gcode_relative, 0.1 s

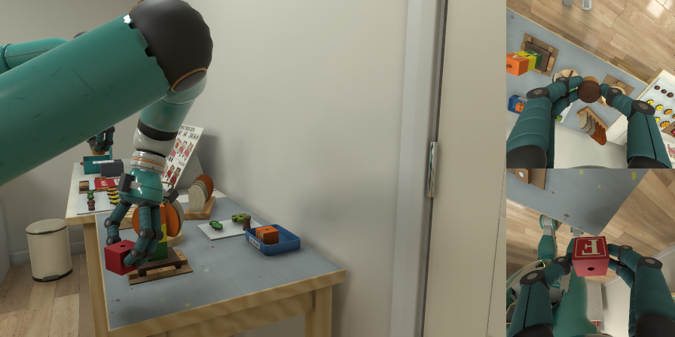R 371 -139 110, -39 -9 -91, 22 -97 0, 39, tips 0 -28 145, 12 28 146, -12 28 147. L 467 202 265, 0 0 -100, -10 99 0, 22, tips 0 20 145, 12 -19 146, -12 -20 146. Base. Camera 130 -718 361, 68 71 -18, 72 -69 -2

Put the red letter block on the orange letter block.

T1 G91 G1 X5.3 Y6.0 Z20.2 A0.1 B-0.1 C8.3 S24.3
T2 G91 G1 X0.0 Y0.0 Z0.0 A0.0 B0.0 C0.0 S7.7
